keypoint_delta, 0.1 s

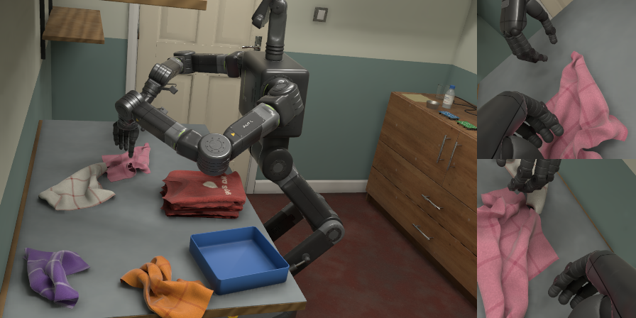R -288 702 1775, 0 100 0, -68 0 -73, 32, tips 15 24 124, 21 71 126, 4 70 125, -12 72 121, -27 74 110. L -274 693 1554, 0 100 0, 27 0 -96, 40, tips 15 -19 124, 21 -74 125, 4 -75 125, -13 -75 122, -28 -77 109. Base. Camera 784, 5 40 92, 99 -13 0

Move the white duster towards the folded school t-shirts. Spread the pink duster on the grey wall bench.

R485498484497500508504500491t500499500i500500499m500500500r500500500l500501500 L488495480501500495498500503t500500500i500500500m500500500r500500500l500500500 B500500500
